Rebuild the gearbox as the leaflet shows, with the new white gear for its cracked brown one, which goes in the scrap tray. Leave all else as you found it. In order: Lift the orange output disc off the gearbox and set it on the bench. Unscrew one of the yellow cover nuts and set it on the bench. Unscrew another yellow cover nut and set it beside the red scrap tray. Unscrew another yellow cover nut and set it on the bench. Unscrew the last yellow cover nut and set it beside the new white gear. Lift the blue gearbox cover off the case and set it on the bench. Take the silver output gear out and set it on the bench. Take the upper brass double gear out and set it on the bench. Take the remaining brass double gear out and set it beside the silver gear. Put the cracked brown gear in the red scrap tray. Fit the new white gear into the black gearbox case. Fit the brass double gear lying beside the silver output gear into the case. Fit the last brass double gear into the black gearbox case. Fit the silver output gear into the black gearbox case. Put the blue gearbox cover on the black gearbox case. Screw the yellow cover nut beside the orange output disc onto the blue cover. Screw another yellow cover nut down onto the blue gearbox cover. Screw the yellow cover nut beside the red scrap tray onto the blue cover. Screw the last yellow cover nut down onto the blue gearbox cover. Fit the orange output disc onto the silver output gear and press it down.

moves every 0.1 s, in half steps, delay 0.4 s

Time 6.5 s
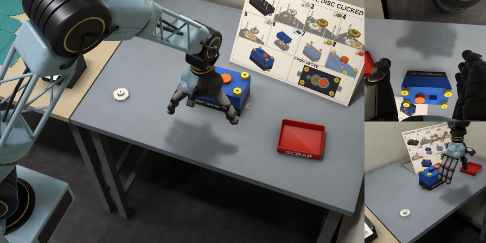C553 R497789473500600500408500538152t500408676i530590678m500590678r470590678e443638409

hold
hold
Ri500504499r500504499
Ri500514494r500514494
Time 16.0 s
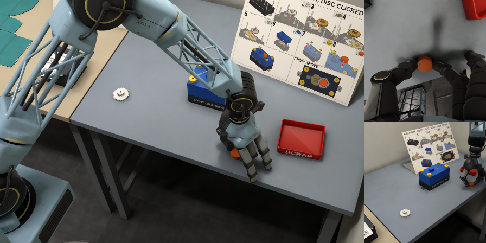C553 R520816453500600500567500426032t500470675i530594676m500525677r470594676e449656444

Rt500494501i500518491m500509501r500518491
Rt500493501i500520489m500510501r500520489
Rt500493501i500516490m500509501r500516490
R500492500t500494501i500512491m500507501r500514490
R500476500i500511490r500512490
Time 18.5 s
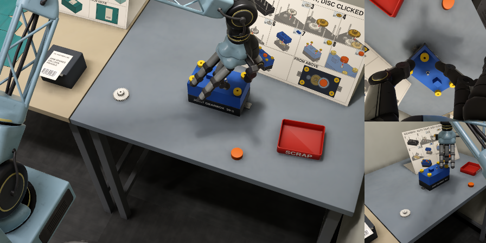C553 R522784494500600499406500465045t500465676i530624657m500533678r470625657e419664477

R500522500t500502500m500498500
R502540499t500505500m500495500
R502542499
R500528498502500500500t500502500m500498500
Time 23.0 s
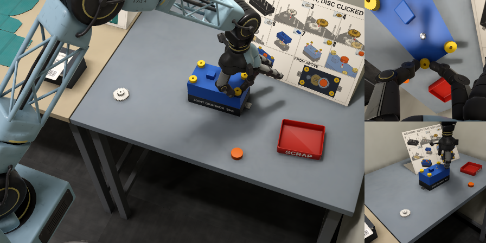C553 R523792494500600500584500554019t500477676i530626655m500519676r470627655e445653443

R502500499500402500500t500509497
R500502498500402500500t500510497
R500502500500400500500t500511496
R500500500500400500500
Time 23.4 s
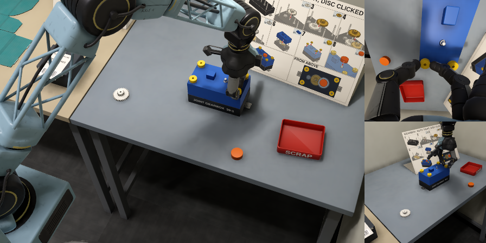C553 R522792494500600500517500599020t500477677i530626655m500520676r470627655e452653434

R500500500500400502500
R500502500500402502500
R500502500500402500500
R498500500500402500500
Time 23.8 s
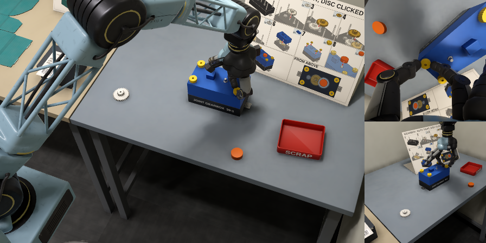C553 R522792494501600500447500585019t500479676i530626655m500521676r470627655e457654427

R498502500500404500500
R498502500500406500500
R497502497500406500500e530520460
R499502498500406502500
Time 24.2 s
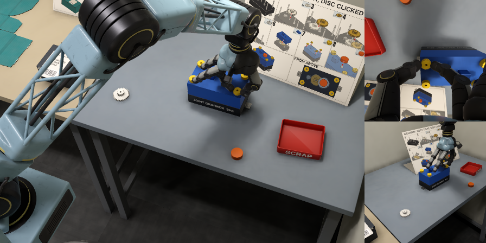C553 R523792494501600500404501526019t500480676i530626655m500522677r470627655e462657419

R499502496500424502500t500499500
R499502496500462500500
R499502498500490500500
Rt500503500
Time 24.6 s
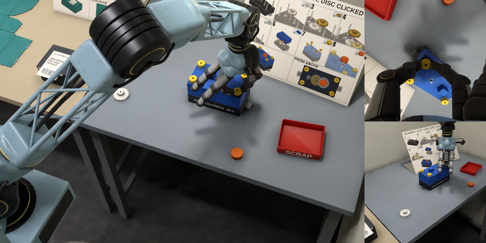C553 R523792494501600500410501457019t500479676i530626655m500521677r470627655e469661411

R500502498t500505499
R500500498500496500500t500503500m500496499
R500502498500482500500t500500499m500499500
R500502498500474500500t500499500m500501500
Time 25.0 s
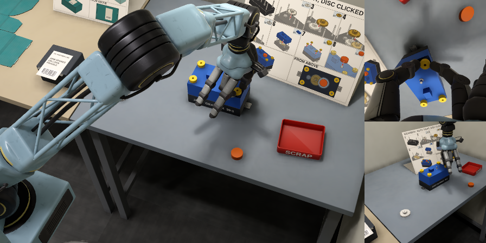C553 R522792494500600500424500434020t500477676i530626655m500520676r470627655e470662410

R500502498500478500500m500501500
R500500500500506500500t500499500m500501500
R500500502500550500500t500498500m500502500
R498500501500582500500t500496500m500504500
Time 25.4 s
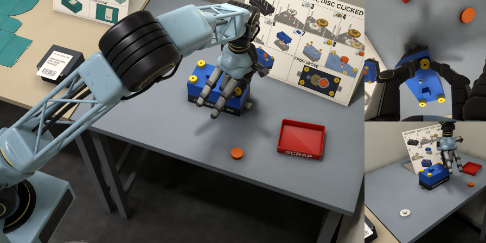C553 R522792494500600500430500428021t500476677i530626655m500520676r470627655e471663408

R498500500500594500500m500503500
R500498500500596500500t500496499m500503500
R500498502500594500500i500499501m500502501r500499501
R500498502500594500500t500499499
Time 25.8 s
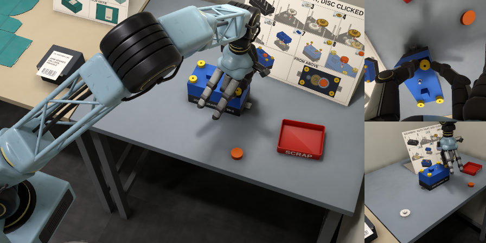C553 R523792494500600501418500442025t500474677i530626655m500522677r470627655e469661411

R500498500500594500500
R500500500500596500500i500499501m500501501r500499501
R500500500500598500500
R501498502500598500500
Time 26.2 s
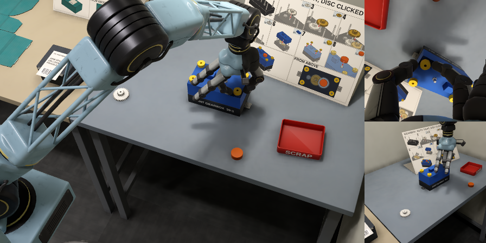C553 R522792494500600501400500509032t500471676i530626655m500526677r470626655e463657419

R500498502500598500500
R500500500500598500500
R500500500500598500500
R500498500500598500500
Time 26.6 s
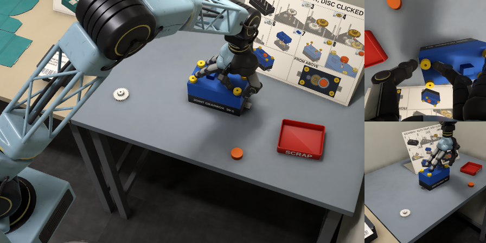C553 R523792494500600501432500573033t500471676i530625656m500527678r470625656e457655426

R500500500500598500500
R500500500500598500500
R500500500500598500500
R500498500500598500500
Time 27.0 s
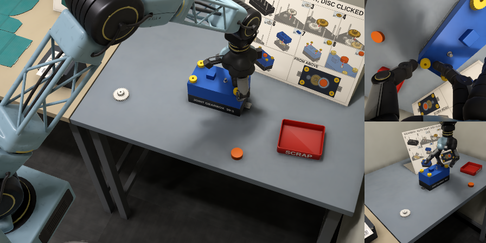C553 R523792494500600501499499600033t500471676i530625657m500527678r470625657e452653434

R500500500500598500500
R500500500500598500500
R500500500500598500500
R500500500500598500500
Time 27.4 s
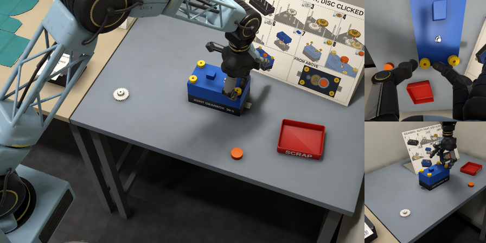C553 R523792494500600501560499580033t500471676i530625657m500527678r470625657e447653440

R500500500500598500500
R500500500500598500500e481506530
R498500500500598500500
R499500498500598500500
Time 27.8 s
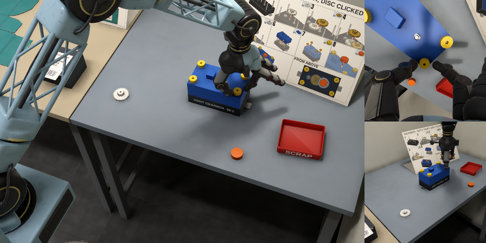C553 R523792494500600500598500519033t500471676i530625657m500527678r470625657e442653447

R498500500500598500500
R500500500500596500500
R500500500500594500500
R498500500500594500500
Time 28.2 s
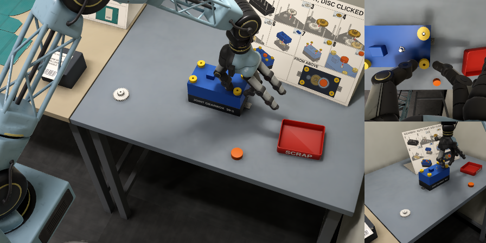C553 R523792494500600501580500440033t500471676i530625657m500527678r470625657e436655456

R498500500500594500500
R500500500500594500500
R500500502500594502500
R498502501500594502500
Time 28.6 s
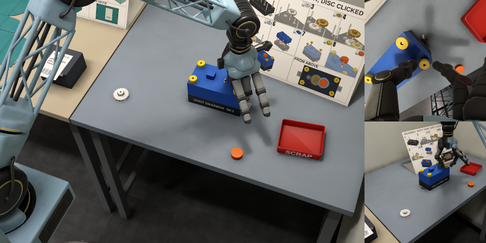C553 R523792494500600501520501402033t500471676i530625657m500527678r470625657e431658464

R498500500498594500500
R500500500498594500500
R500500502500590500500
R500502500500558500500
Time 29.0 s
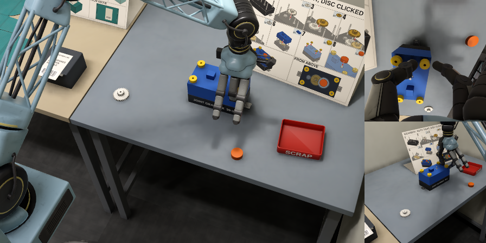C553 R523792494500600501451501413033t500471676i530625657m500527678r470625657e426662471

R500500500500522500500
hold
hold
Rt500506500i500501499m500496500r500501499
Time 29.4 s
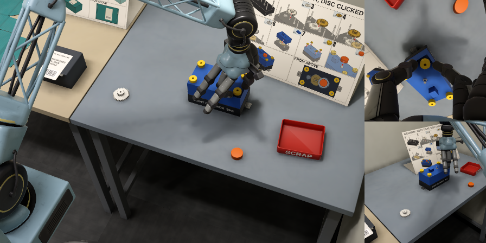C553 R522792494500600500408500462033t500471676i530625657m500527678r470625657e422667478

Rt500506501m500493498
Rm500493498
Rt500505500i500501499m500493498
Rm500493498
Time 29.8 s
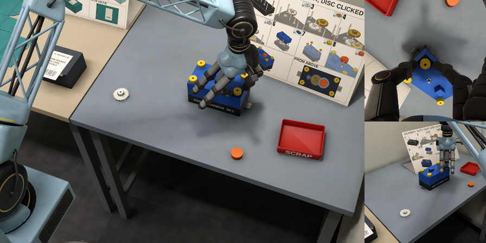C553 R522792494500600500406500465032t500471676i530625657m500526678r470625657e422667478

Rt500506499m500493498
Rt500509498
Rt500509498
Rt500510498
Rt500510497
Rt500511496
hold
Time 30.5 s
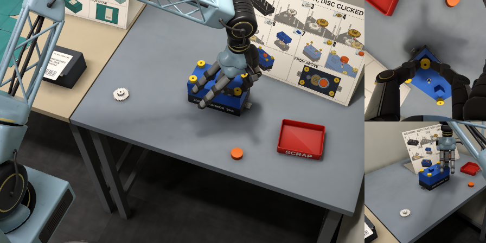C553 R523792494500600500406500465020t500478676i530626655m500521677r470626656e422667478

R498500500500492500500
R499500498500460500500
R497500497500426500500
R499500498500408500500
R499500498498404500500
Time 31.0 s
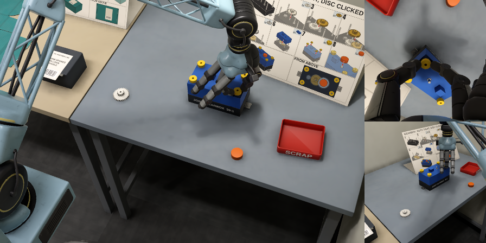C553 R523792494500600500406501465020t500479676i530626655m500522677r470626656e422667478

R499500496498404500500
R499500496500404500500
R501500496500404502500
R501500494500404500500
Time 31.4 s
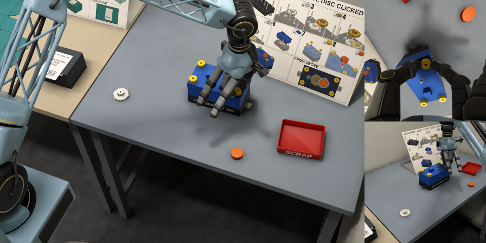C553 R523792494500600501431501427020t500479676i530626655m500522677r470626656e425664473

R501500494500404500500
R501500494500406500500
R503500497500404500500t500500499
R503500495500402500500
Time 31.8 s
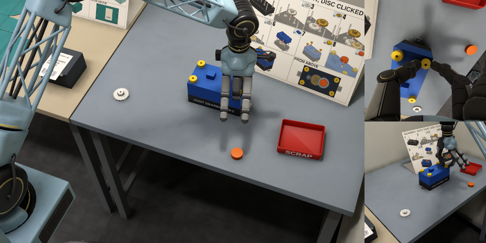C553 R523792494500600500504500400020t500479676i530626655m500522677r470626656e431658464

R505500497500400500500
R502500499500400500500t500504498
R502500499500400500500t500508498
R502500499500402500500t500510497
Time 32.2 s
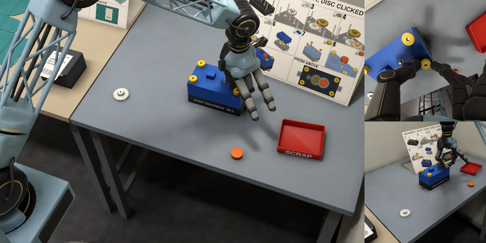C553 R522792494500600500569500427020t500478676i530626655m500521677r470626656e436655457

R502500500500402500500
R502500499500402500500
R502500499502402500500t500504500
R502500500502402500500t500506499
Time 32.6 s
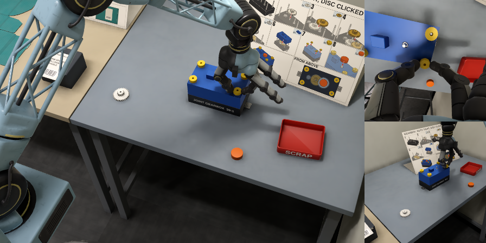C553 R523792494500600500600500493020t500476676i530626655m500520677r470626656e441654449

R502500500500402500500t500507499
R502500500500402500500t500509498
R502500500500402500500t500510498
R502502500500402500500t500510497
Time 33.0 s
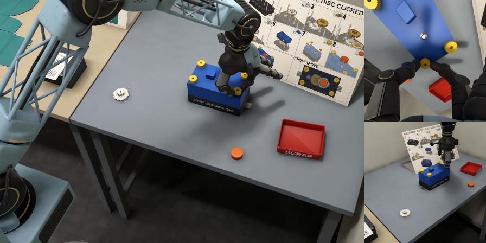C553 R523792494500600500579500561020t500477676i530626655m500520677r470626656e447653441

R500502500500402500500
R500502502500402500500
R500502502500400500500
R500502502500400500500
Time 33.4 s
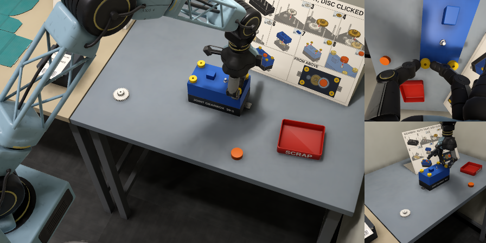C553 R523792494500600500517500599020t500478677i530626655m500521677r470626656e452653434

R500502500500402502500
R498502500500402502500
R498502500500402502500
R498502500500402500500
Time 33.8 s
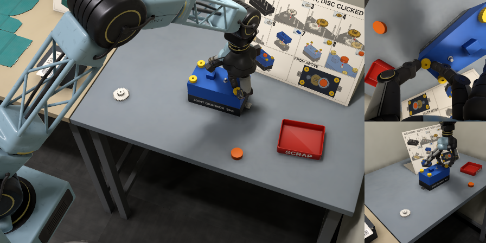C553 R523792494501600500446501584020t500479677i530626655m500522677r470626656e457654427

R498502500500404500500
R497502497500406502500
R497502497500406502500e532522458
R499502498500406502500
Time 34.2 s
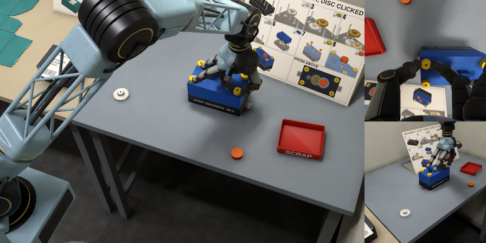C553 R523792494500600500404500526020t500479676i530626655m500522677r470626656e462657420

R499502496500424500500
R499502496500460500500
hold
hold
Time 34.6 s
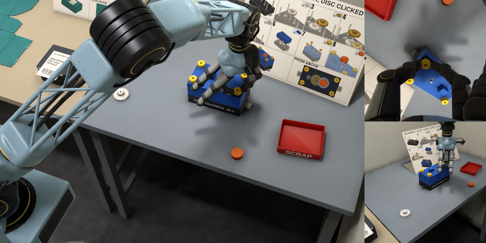C553 R523792494500600500410500457020t500479676i530626655m500522677r470626656e469661412

R499502496500488502500t500500499m500494498
R499502496500476502500t500500499m500498500
R499502496500476500500t500501500m500501500
R499502498500490500500t500501500
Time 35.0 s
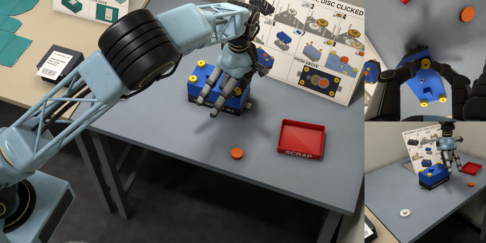C553 R523792494501600500425501434020t500479676i530626655m500522677r470626656e470662410

R499502498500532500500t500501500m500502500
R499502498500574500500t500500499m500502500
R498500501500594500500t500498499m500503500
R498498501500596500500t500494499m500505500
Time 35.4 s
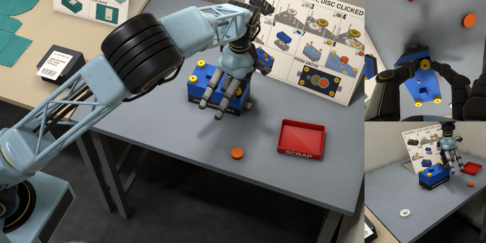C553 R523792494500600500434500425022t500477676i530626655m500522677r470626656e471663408

R500498500500596500500t500493499i500499501r500499501
R498498500500594500500t500495500m500503501
R500500502500594500500t500498500m500500501
R500500502500596500500i500499501
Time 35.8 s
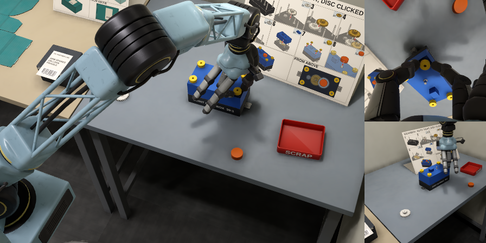C553 R522792494500600500405500467026t500475676i530626655m500524677r470626656e466659414

R500500500500596500500t500501500
R500498500500598500500
R502498500500598500500
R502500500500598500500
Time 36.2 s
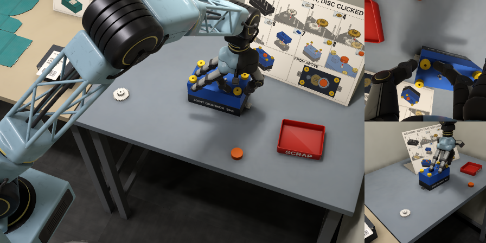C553 R522792494500600501407500537035t500470676i530626656m500528678r470625656e461656422

R500500500500598500500
R500498500500598500500
R500498500500598500500
R500500500500598500500
